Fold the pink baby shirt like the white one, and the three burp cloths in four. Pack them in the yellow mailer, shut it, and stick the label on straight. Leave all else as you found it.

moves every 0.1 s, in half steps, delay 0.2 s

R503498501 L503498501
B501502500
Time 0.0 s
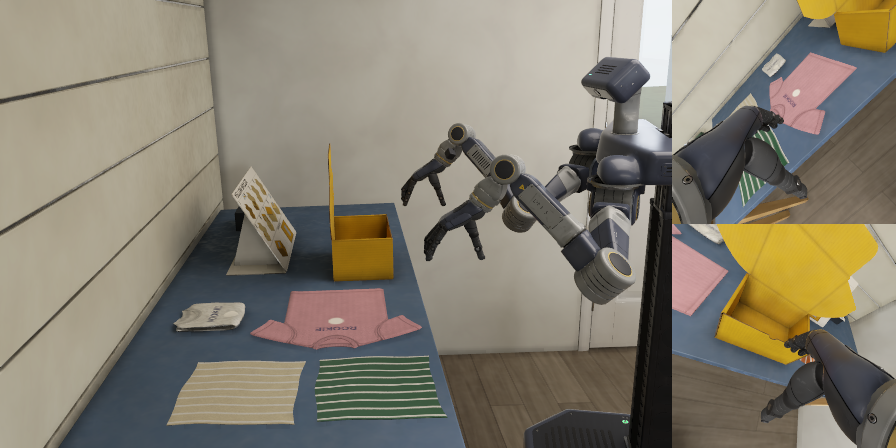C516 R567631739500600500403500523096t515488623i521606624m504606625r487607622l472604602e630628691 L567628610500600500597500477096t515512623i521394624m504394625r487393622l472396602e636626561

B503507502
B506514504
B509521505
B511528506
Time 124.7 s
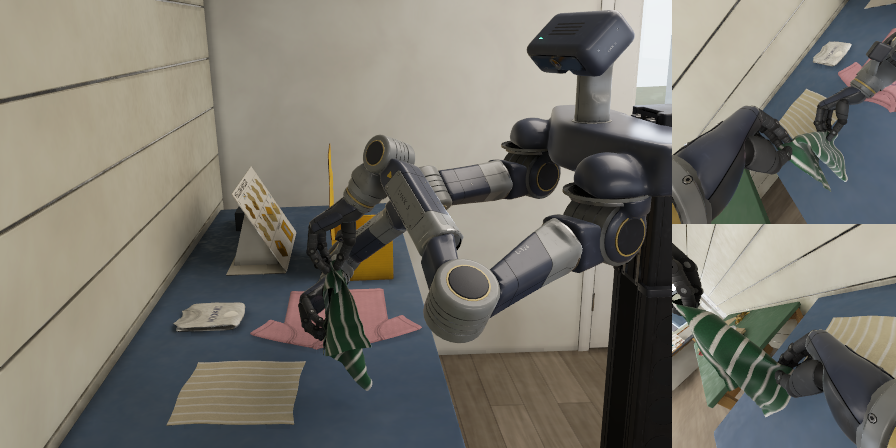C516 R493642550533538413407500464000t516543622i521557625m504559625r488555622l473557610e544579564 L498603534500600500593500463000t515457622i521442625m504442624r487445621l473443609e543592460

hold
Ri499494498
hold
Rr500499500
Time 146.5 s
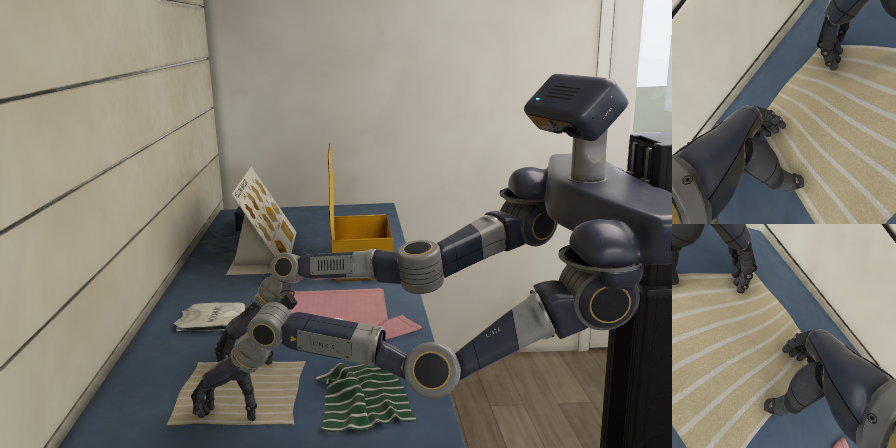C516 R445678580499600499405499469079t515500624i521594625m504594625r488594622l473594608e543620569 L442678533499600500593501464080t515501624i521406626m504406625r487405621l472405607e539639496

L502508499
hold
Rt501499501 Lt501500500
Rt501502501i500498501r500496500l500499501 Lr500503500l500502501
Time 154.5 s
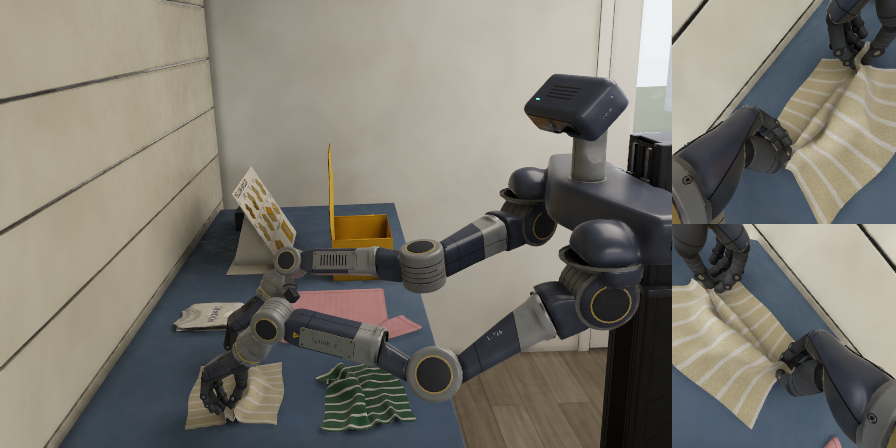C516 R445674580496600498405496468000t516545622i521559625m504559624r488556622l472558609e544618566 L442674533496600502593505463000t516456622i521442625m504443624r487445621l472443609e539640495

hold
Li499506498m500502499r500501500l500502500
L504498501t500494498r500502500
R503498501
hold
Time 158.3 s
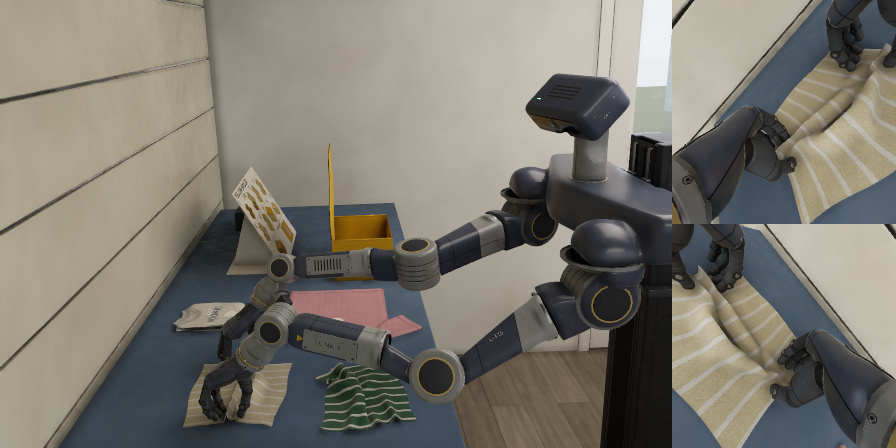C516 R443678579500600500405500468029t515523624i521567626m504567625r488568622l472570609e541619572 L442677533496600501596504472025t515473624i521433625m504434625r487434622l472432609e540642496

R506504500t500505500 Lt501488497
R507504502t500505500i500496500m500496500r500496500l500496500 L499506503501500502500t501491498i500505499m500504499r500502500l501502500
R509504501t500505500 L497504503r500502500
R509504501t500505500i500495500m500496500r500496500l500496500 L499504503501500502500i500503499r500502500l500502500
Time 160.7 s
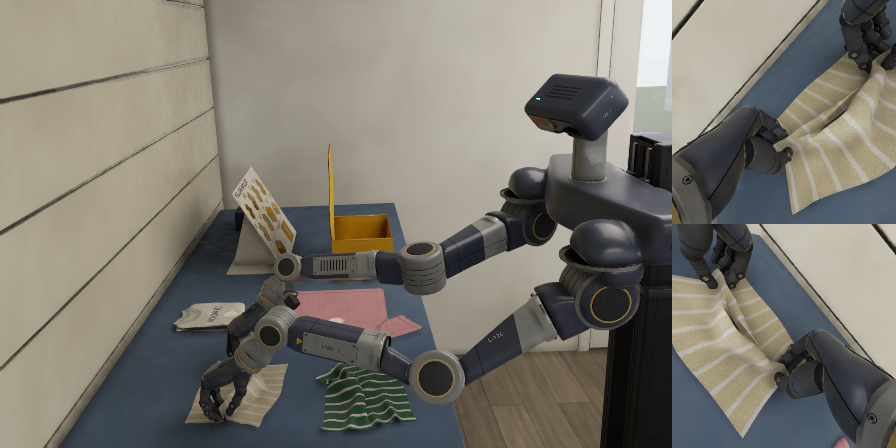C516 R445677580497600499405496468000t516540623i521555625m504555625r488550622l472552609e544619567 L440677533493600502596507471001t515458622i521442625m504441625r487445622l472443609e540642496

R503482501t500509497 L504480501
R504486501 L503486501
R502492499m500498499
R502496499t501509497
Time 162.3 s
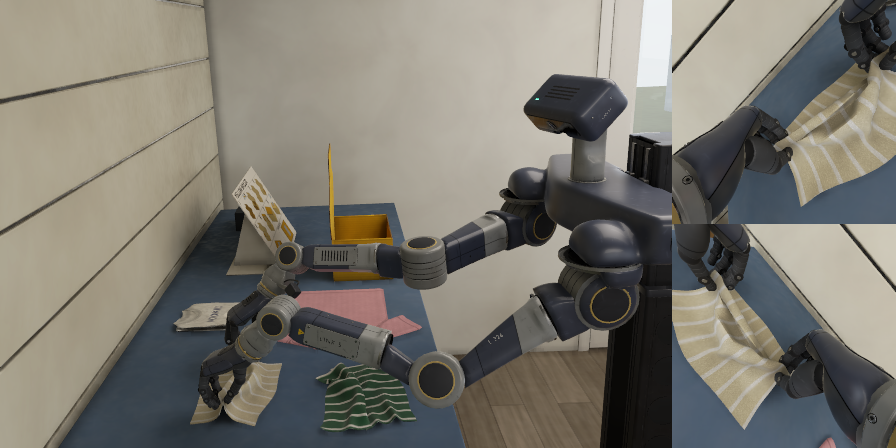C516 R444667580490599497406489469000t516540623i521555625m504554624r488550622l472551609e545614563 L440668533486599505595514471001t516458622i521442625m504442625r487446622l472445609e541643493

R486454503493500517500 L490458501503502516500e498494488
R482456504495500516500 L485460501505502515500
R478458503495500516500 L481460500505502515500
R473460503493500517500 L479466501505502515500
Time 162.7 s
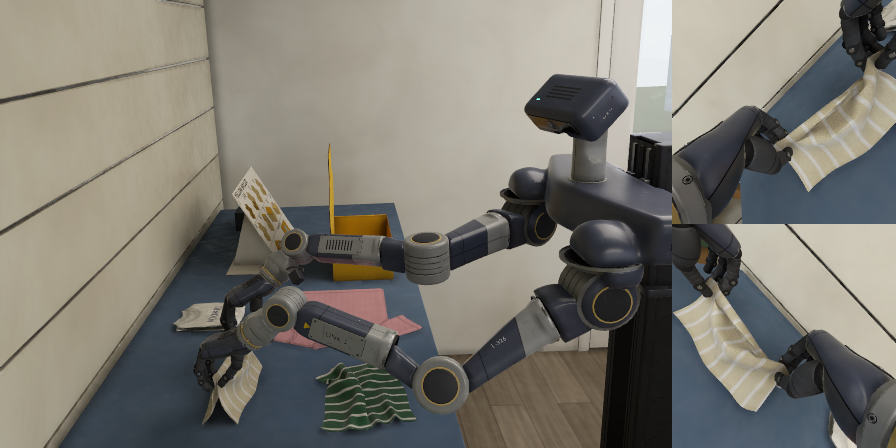C516 R441658580479597493407478469000t516540623i521555625m504554624r488550622l472551609e545612562 L438660533476597508592525470001t516458622i521442625m504442625r487446622l472445609e541643492

R469464502493500517500e489486518 L473468503505502515500
R465472502495500516500 L469474502505502515500
R467482503495500516500 L471482502505502513500
R492502503m500497499 L494502502503502509500
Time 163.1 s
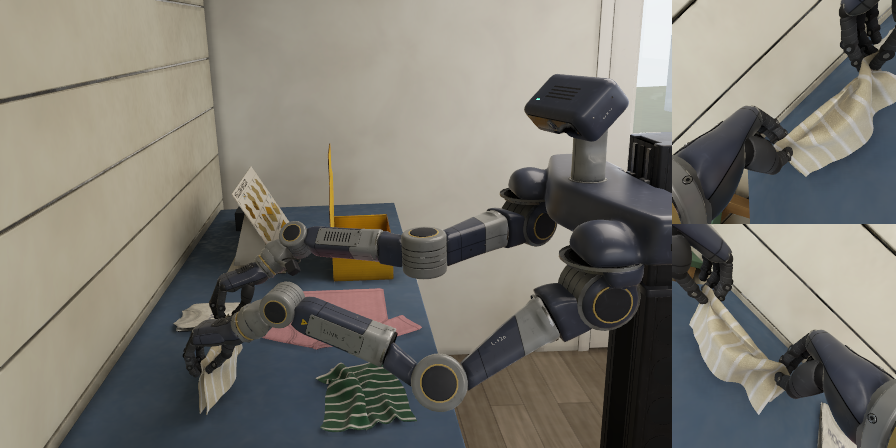C516 R433649580466593488412464471000t516540623i521555626m504554624r488550622l472551609e543609566 L431652534465593512588537470001t516458622i521442625m504442625r487446622l472445609e539640492

R520520502 L522518501
R535528498 L533528497
R537528498r500499500 L533528497
R534528499i500492497 L534530499
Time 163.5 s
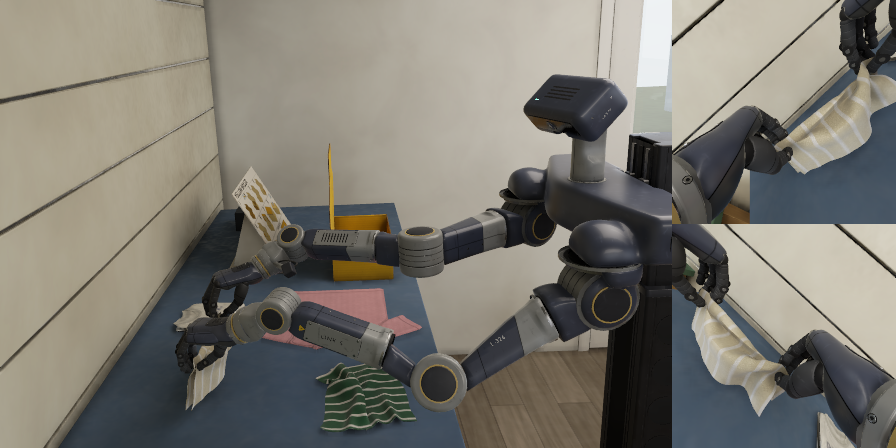C516 R433651581460591487414458471000t516540623i521555626m504554625r488550622l472551609e545611563 L430653534460590514585543470001t516458622i521442625m504442625r487446622l472445609e542645490

R532530502 L532530502
R532530502499500503500e515514482 L530528502
R534532499499502504500e513516483 L530528500501500502500
R534530499499502503500 L529526498501500504500
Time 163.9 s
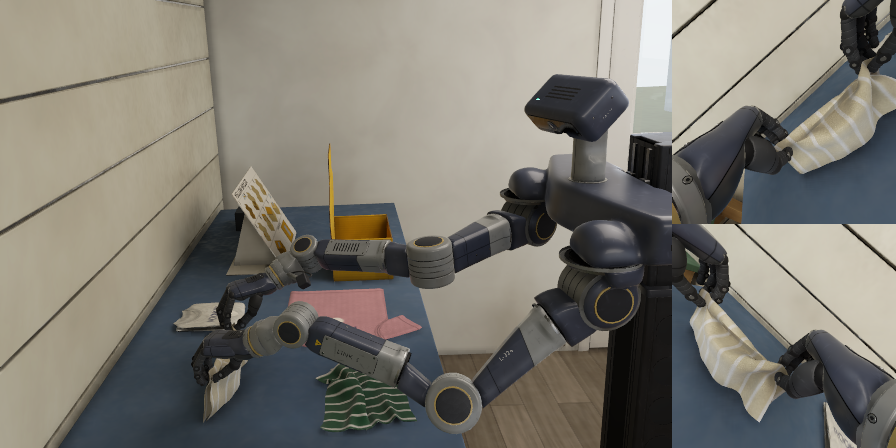C516 R440657580460591487414458471000t516540623i521555625m504554625r488549622l472551609e548615558 L437660534460590514585543470001t516458622i521442625m504442625r487446622l472445609e548653489

R532528500499502503500 L529526498501500504500
R532530500499502503500 L530526500501500504500
R532530500499500503500 L532526500
R534528499499500504500 L532522500501500504500
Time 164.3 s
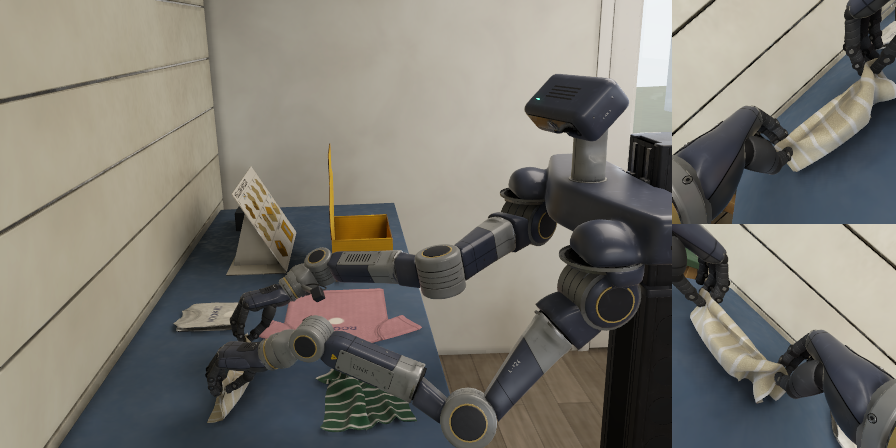C516 R446664580457589486415455473000t516540623i521555625m504554625r488549622l472551609e553620554 L443666533457589515584545471001t516458622i521442625m504442625r487446622l472445609e555661488

R536526500499502504500e520518485 L532522502
R536524500499502503500 L534522501501500504500
R536524500499502503500 L536520500
R538522500497502503500 L536516500501500504500
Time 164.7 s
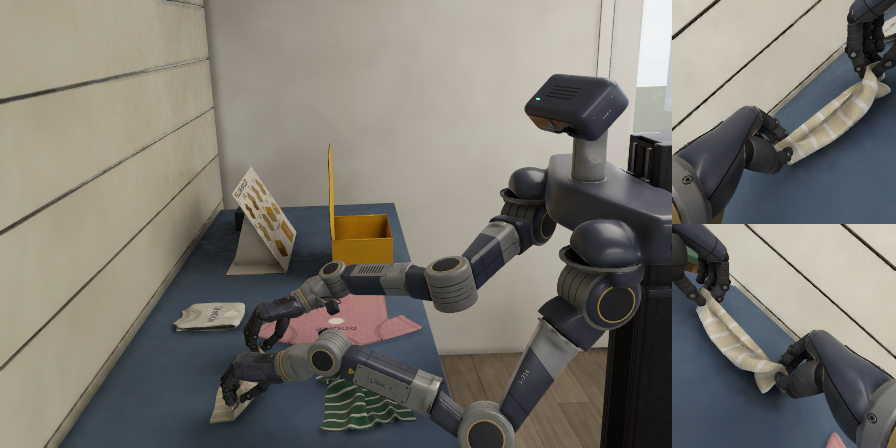C516 R453670580454588486416452474000t516540623i521555625m504554625r488549622l472551609e558624550 L450671533455588516583548471001t516458622i521442625m504442625r487446622l472445609e562667487

R536518500 L534512501
R523510500501500502500 L523508499
hold
hold
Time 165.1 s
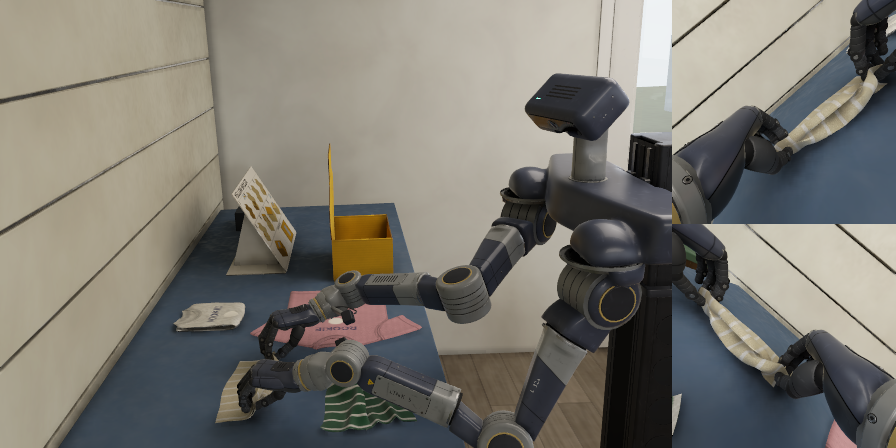C516 R461675580453587486417451476000t516540623i521555625m504554625r488549622l472551609e563628547 L457675533453587517582550472001t516458622i521442625m504442625r487446622l472445609e569671487

hold
hold
hold
R503498501501500496500t500508497i499494497m501498499r500501500l500501500 L504498501499500496500
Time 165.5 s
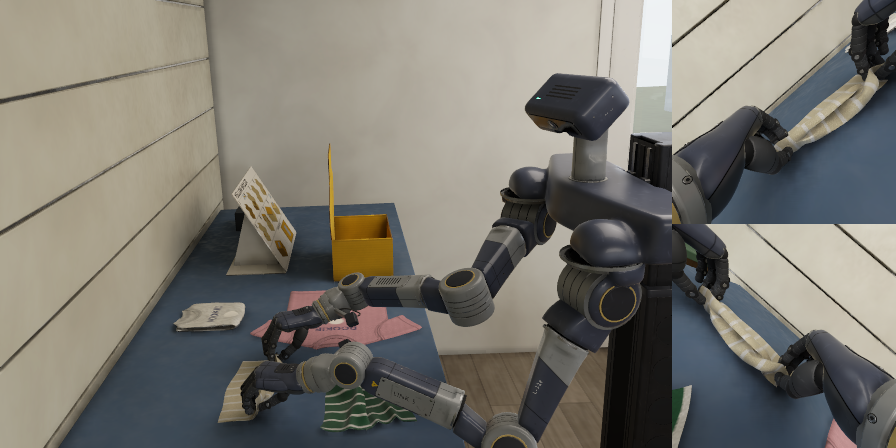C516 R461675580452587486417450475000t516540623i521555625m504554625r488549622l472551609e563629547 L457675533453587517582550472001t516458622i521442625m504442625r487446622l472445609e569671487

R504498501501500491500t500502499i500498499m501501500r500505500l500505500 L504498501497500492500
R504498501503500490500t499496501i500503500m500504501r500508500l500508500e490480501 L504498501497500491500t500498499i500504499m500502499r500499500l500498500
R505500502503500490500t499493501i500505500m500506500r500511500l500511500 L504498501494500489500t500505501i500499500m500498500r500494500l500494501
R505500502502500489500t499491501i500507500m500507500 L504498501494502489500t499510502i500496500m500496500r500492500l500492500
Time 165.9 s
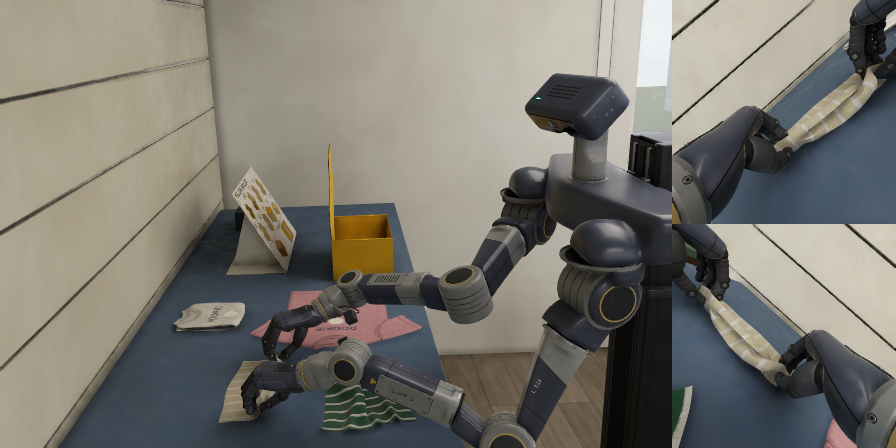C516 R461675580456589487415454475000t516540623i521555625m504555625r488552622l472554609e562627547 L457675533457589516584546471001t516458622i521442625m504442625r487446622l472445609e568671487

R504498501504500488500t500494501i500505500r500506500l500505500 L504500501496502489500t499512503i500494501m500495501r500492500l500492500
R504498501504500488500t500495500i500505500m500505500r500505500l500505500 L506500498496500489500t499509502i500494501m500495501r500494500l500494500
R505498502502500489500t500496500i500504500m500504500r500505500l500505500 L506498498496500489500t500506500i500496500m500496500r500495500l500495500
R507498502503500490500t500496500i500504500m500504500r500505500l500505500 L504498501497500491500t500504500i500496500m500496500r500496500l500496500
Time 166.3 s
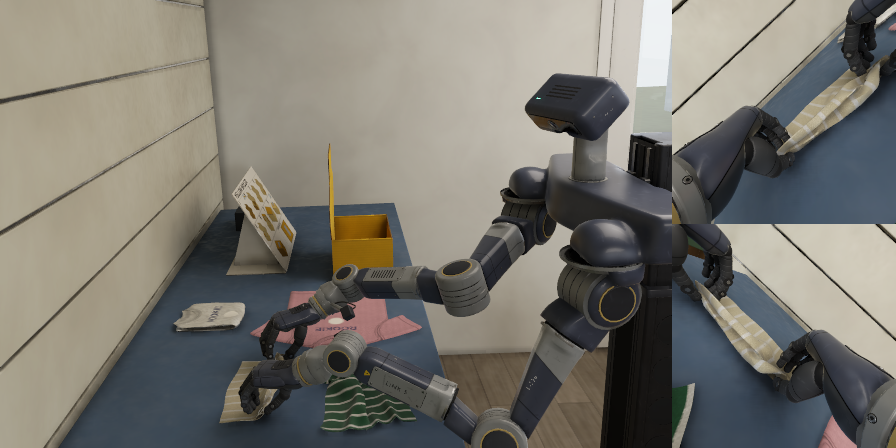C516 R462675580465593490411463474016t515531624i521562625m504563625r488562622l472564609e560623547 L459676533465593512588537469017t515469625i521437625m504437625r487437622l472435609e564668487

R505498502503500490500t500496500i500504500m500504500r500504500l500504500 L504500501497500491500i500498500
R504500501502500489500t500496500i500504500m500504500r500504500l500504500 L506498500496500489500t500504500i500496500m500496500r500496500l500496500
R505500502502500489500t500496500i500504500m500504500r500504500l500504500 L506498500496500489500
R505500502503500490500t500495500i500504500m500504500r500504500l500504500 L504500501496500489500t500505500i500495500m500495500r500495500l500495500
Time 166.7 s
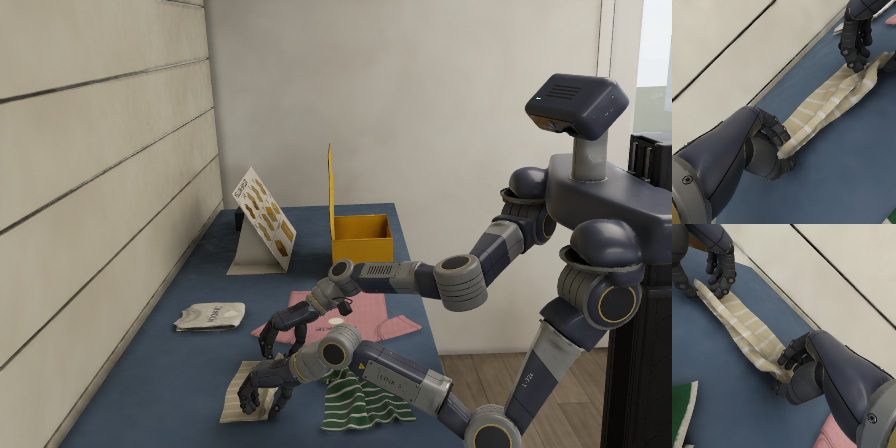C516 R463676580473596491408471473026t515526624i521568625m504568625r488568622l472570609e559620548 L460676532473596510590529468025t515473624i521433625m504433625r487432622l472431609e561666487

R505498502505500490500t500495500i500504500m500504500r500504500l500504500 L504498501497500491500
R504498501504500488500t501495500i500504500m500504500r500504500l500504500e489482506 L504498501497500491500t500505500i500495500m500495500r500495500l500495500
R506498500502500489500 L506498498495500491500r500497500
R513498502 L512498498496500493500
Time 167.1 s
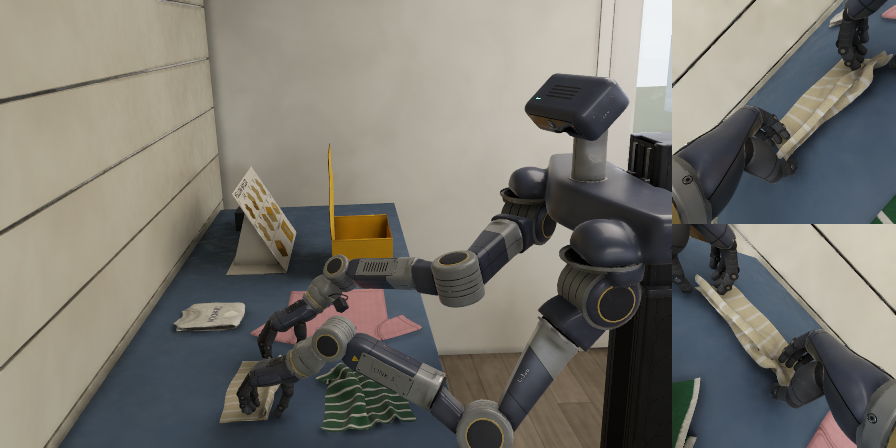C516 R464676581481598494406480472037t515521624i521573625m504573625r488573622l472575609e558617548 L461676532481598507592521467035t514478624i521428625m504428625r487427622l472425609e558663487

R520498502 L522498501
R523498500 L523498500
R523498499 L523498500
R522500501 L523500499
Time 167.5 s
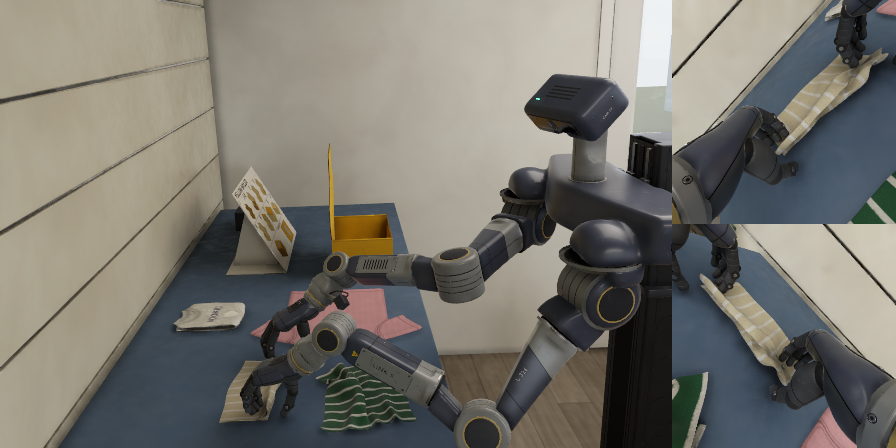C516 R468676581483598495405483472040t515519624i521574625m504574625r488575622l472576609e559617547 L464676532484599506593517467040t514480624i521426625m504425625r487425622l472423609e559664487

R522500501 L523500500
R522500501 L523498500
R522496501 L523494500
R519478500e508480491 L519478500
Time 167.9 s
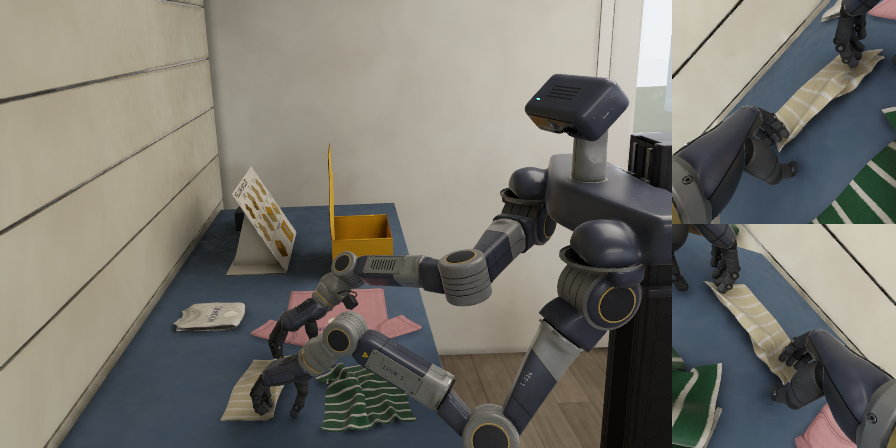C516 R472676581483598495406483472040t515519624i521574625m504574625r488575622l472576609e562617545 L469676531484598506593517467040t514480624i521426625m504425625r487425622l472423609e562667487

R513456500 L513458500
R511448501 L509446501e478482491
R510448503 L510446499
R507446514 L506444485
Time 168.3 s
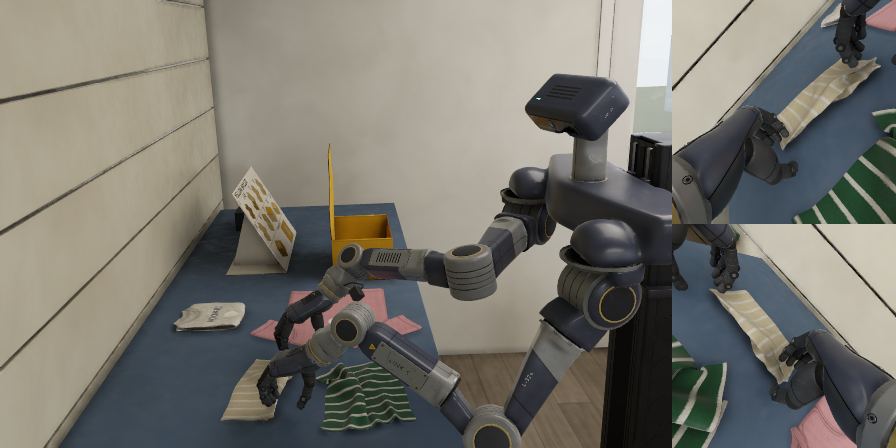C516 R475668581483598495405482472040t515519624i521574625m504574625r488575622l472576609e564612543 L472669531484598506593517467040t514480624i521426625m504425625r487425622l472423609e560665486

R503446528 L502448476
R501466523 L502466482
hold
hold
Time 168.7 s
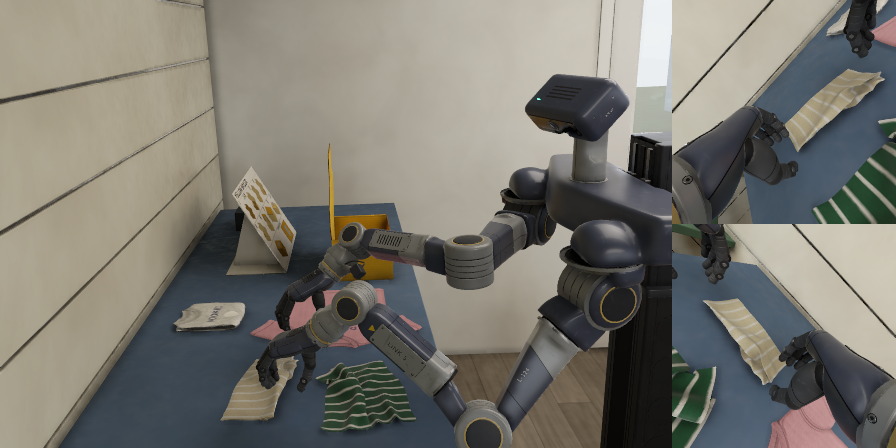C516 R476659584483598495405483472040t515519624i521574625m504574625r488575622l472576609e563608543 L472659528483598506593517467040t514480624i521426625m504425625r487425622l472423609e557662484

hold
hold
L501498502
R503498501
hold
L501500502
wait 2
B501500500
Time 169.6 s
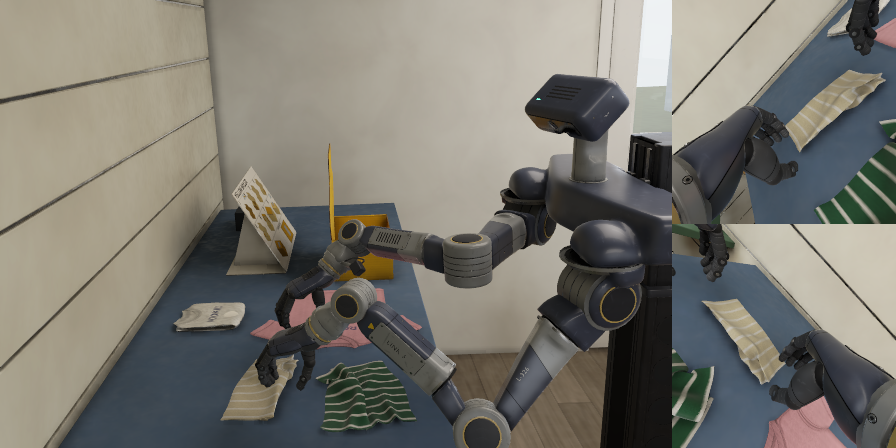C516 R476658584484598495405483472040t515519624i521574625m504574625r488575622l472576609e562608544 L472659528484599506593517467040t514480624i521426625m504425625r487425622l472423609e556661484

B508499500
B520498500
B532497500
B539497500
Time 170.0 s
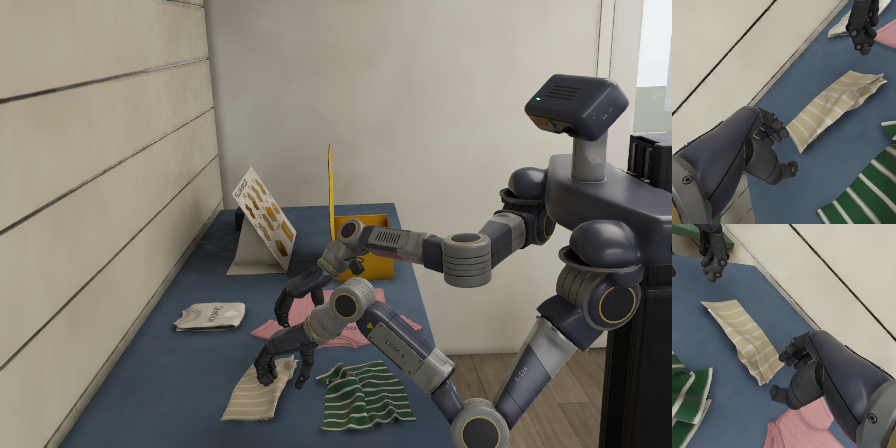C516 R473657585483598495406482472040t515519624i521574625m504574625r488575622l472576609e558608544 L469658528483598506593518467040t514480624i521426625m504425625r487425622l472423609e552661485

B538497500
B531497500
L511492501501500502500 B518498500
L513490500
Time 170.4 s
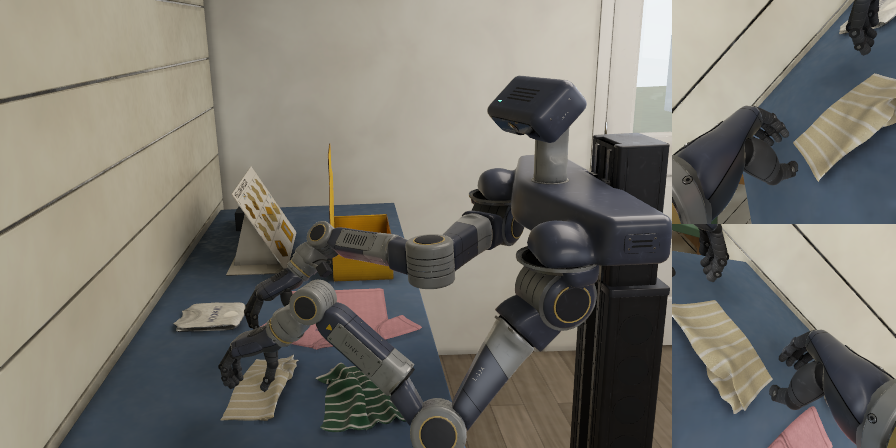C516 R455659586484599495405483472040t515519624i521574625m504574625r488575622l472576609e542608546 L451660530484599506593516467040t514480624i521426625m504425625r487425622l472423609e536661486

hold
hold
hold
hold
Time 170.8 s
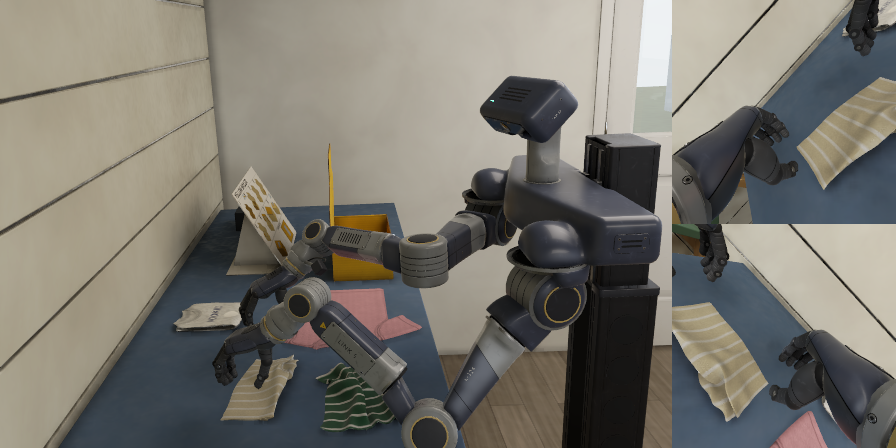C516 R456657586483598495406482472040t515519624i521574625m504574625r488575622l472576609e542608546 L452658530483598506593518467040t514480624i521426625m504425625r487425622l472423609e535661486

hold
hold
hold
hold
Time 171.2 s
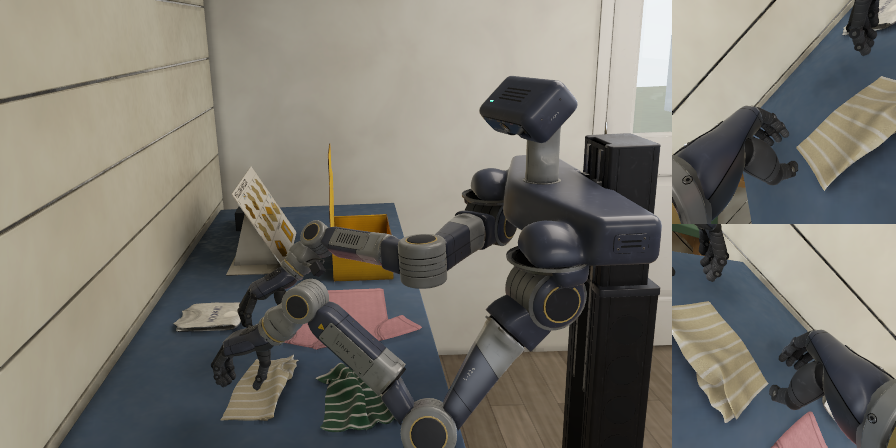C516 R455658587484599495405483472040t515519624i521574625m504574625r488575622l472576609e541608546 L451659530484598506593517467040t514480624i521426625m504425625r487425622l472423609e535661486

hold
R501504489502486499500t500492500i500508500m500508500r500508500l500508500 L499498492499506498500
R501508478503472497500t500489500i500511500m500511500r500511500l500511500 L498496482499512498500
R500508475503468497500 L499494477499514498500
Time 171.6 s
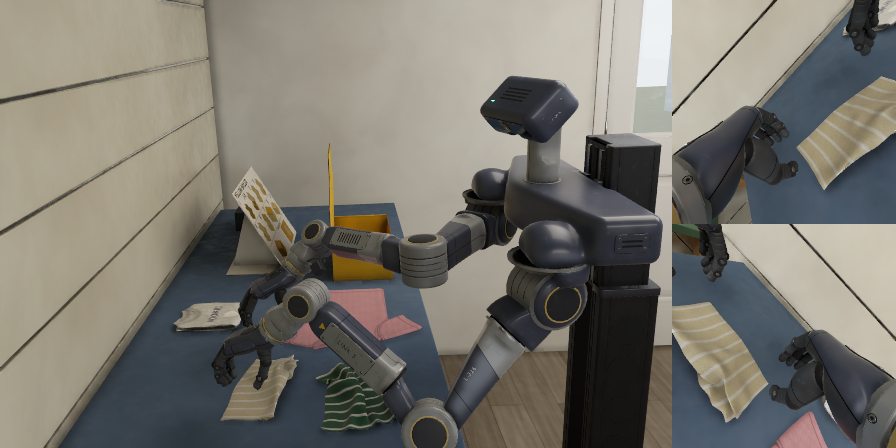C516 R455659585484599495407483468043t515518624i521576625m504576625r488576622l472578610e541608546 L451659529484599506592517465040t514480624i521426625m504425625r487425622l472423609e535661486

R501508472503468497500 L499496477499514498500
R501510472503468497500e481502517 L499496479497514499500
R502510474503466497500e481502517 L499496479497514499500
R502508474501468497500e482504517 L499496479499514498500
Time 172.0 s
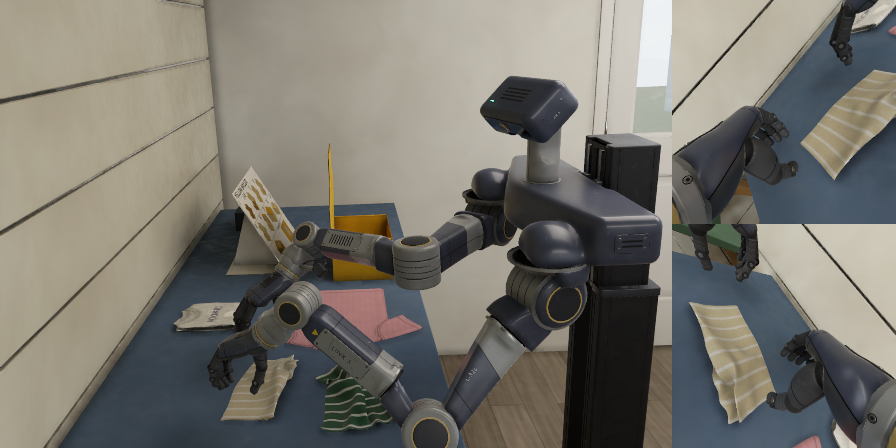C516 R455661579488599494417487446061t515509624i521585625m504585625r488585622l472588609e537609549 L450658524486599506588515456040t514480624i521426625m504425625r487425622l472423609e534659483

R501508472501468497500e482506517 L499496477499512498500
R499508473504468499500e484506516 L499494477499512498500
R502510474504468499500e484506516 L499496479499514496500
R502508474503468497500 L499494479497514499500
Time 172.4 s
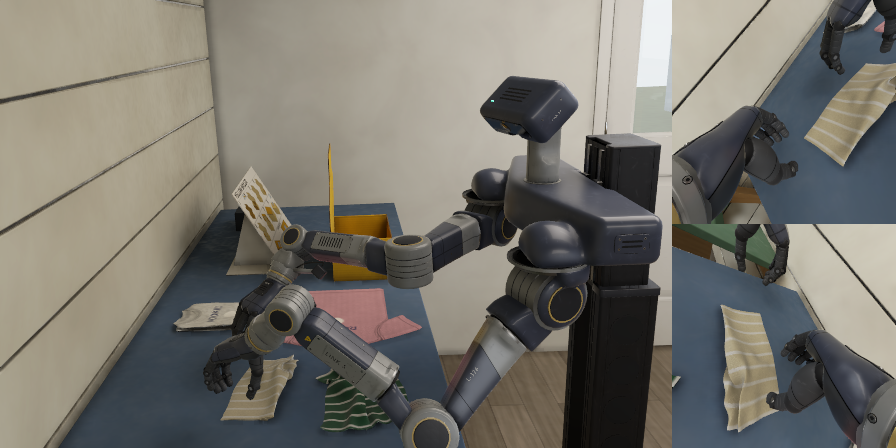C516 R455663573492599494433490427061t515508624i521585625m504585625r488586622l472588609e534610552 L450657519489599507584513447040t514480624i521426625m504425625r487425622l472423609e533658480

R501510472503468497500 L499498479499514498500
R500508475503468497500 L499494477499514498500
R500508475503466497500 L499494477499512498500
R500508475503468497500 L499496479497512499500
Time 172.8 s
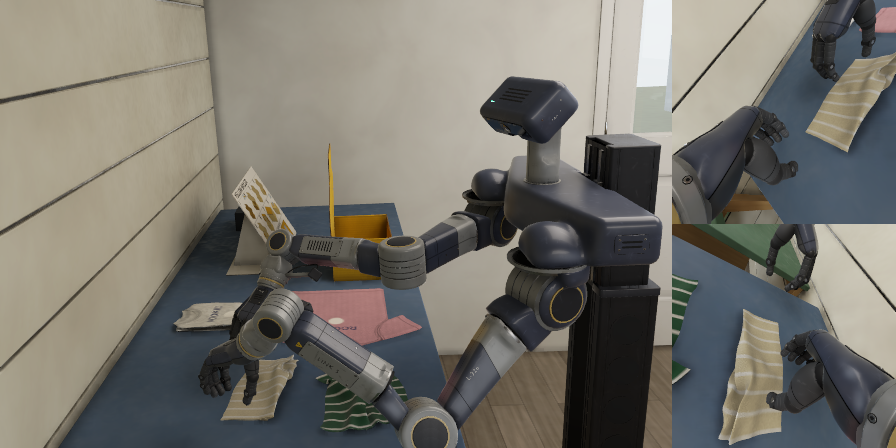C516 R454666567496600495453494412061t515508624i521585625m504585625r488586622l472588609e531612556 L449657514491599507578511438040t514480624i521426625m504425625r487425622l472423609e532655478

R501510472503468497500 L499496479497514499500
R501510472501468497500e481500525 L499496479499514498500
R502508476501470497500 L498496482499512498500
R502502487502482499500 L501496489499508498500
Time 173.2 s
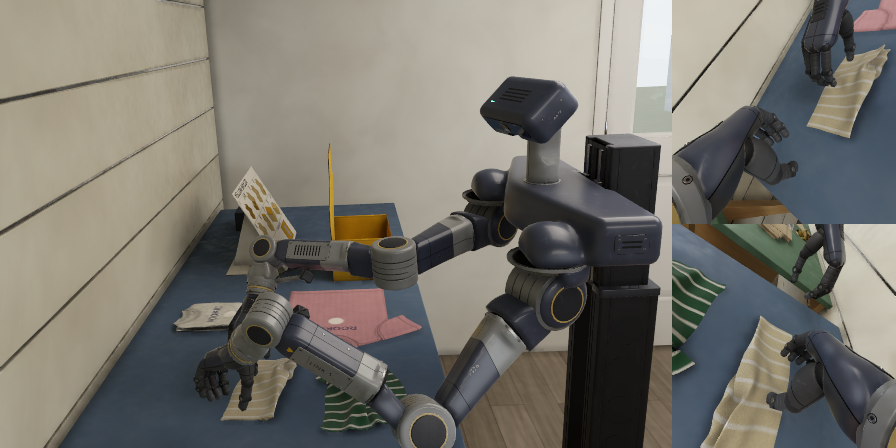C516 R454668561499600497476497403061t515508624i521585625m504585625r488586622l472588609e527613560 L448656509493600507571510430040t514480624i521426625m504425625r487425622l472423609e530652475

R503500497 L501498497
hold
hold
R501512502t500499500i500501500m500501500r500501500l500501500
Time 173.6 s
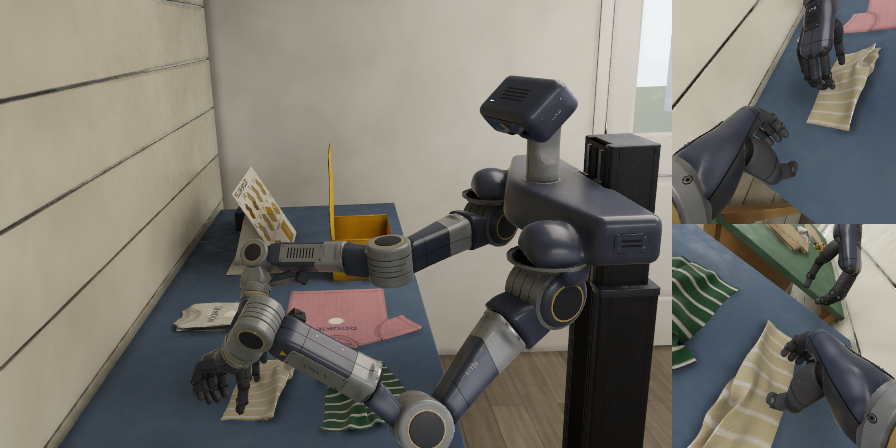C516 R454668559500600498484498401061t515508624i521585625m504585625r488586622l472588609e526613562 L448656507494600507568509428040t514480624i521426625m504425625r487425622l472423609e530650475

R501526502 L503498501
R501532502i500501500
R503530501
R503524501
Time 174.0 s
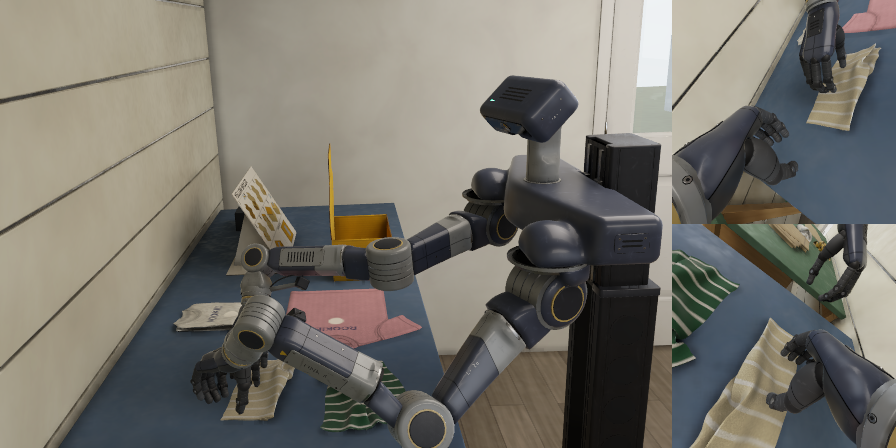C516 R454673559500600498483498401063t515508624i521586625m504586625r488586622l472589609e526616562 L448656507494600507569509428040t514480624i521426625m504425625r487425622l472423609e530650475

R503518501
R503512501
R503508501
hold
